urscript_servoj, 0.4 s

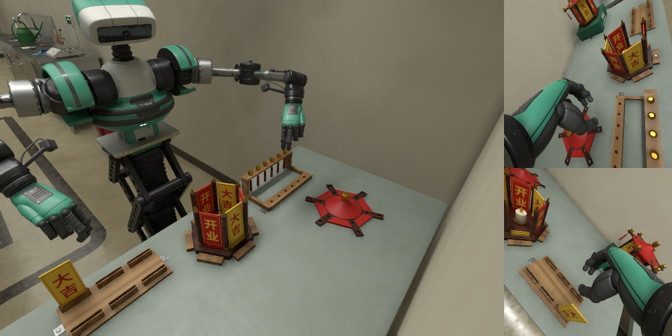R joints 46 101 -48 116 102 -42 -7, 434 -380 237, 6 6 -100, 93 36 8, 28, tips 15 25 124, 24 68 125, 6 68 125, -10 41 66, -22 39 60. L joints 75 62 -64 87 101 -69 -34, 536 272 242, 0 0 -100, -58 81 0, 34, tips 15 -22 124, 24 -71 125, 6 -71 126, -10 -40 66, -21 -39 59. Torso joints 348. Base. Camera 1018 -415 689, -57 61 -55, 73 68 -1
servoj([0.7983, 1.7652, -0.8392, 2.0172, 1.7791, -0.7318, -0.1180]) # right
rq_move(180) # right
set_thumb([0.015, 0.025, 0.124]) # right
set_index([0.024, 0.068, 0.125]) # right
set_middle([0.006, 0.068, 0.125]) # right
set_ring([-0.010, 0.041, 0.066]) # right
set_little([-0.022, 0.039, 0.060]) # right
servoj([1.3074, 1.0782, -1.1246, 1.5232, 1.7694, -1.1963, -0.5861]) # left
rq_move(166) # left
set_thumb([0.015, -0.022, 0.124]) # left
set_index([0.024, -0.071, 0.125]) # left
set_middle([0.006, -0.071, 0.126]) # left
set_ring([-0.010, -0.040, 0.066]) # left
set_little([-0.021, -0.039, 0.059]) # left
set_torso([0.348])
set_base([0.000, 0.000, 0.0000])

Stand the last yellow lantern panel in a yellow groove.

servoj([0.7410, 1.9048, -1.0170, 2.0694, 1.4642, -0.4912, 0.3082]) # right
rq_move(181) # right
set_little([-0.021, 0.039, 0.059]) # right
servoj([1.3074, 1.0770, -1.1250, 1.5218, 1.7685, -1.1962, -0.5865]) # left
set_index([0.024, -0.071, 0.126]) # left
set_ring([-0.010, -0.040, 0.065]) # left
set_little([-0.022, -0.040, 0.059]) # left
set_base([0.000, 0.000, 0.0002])
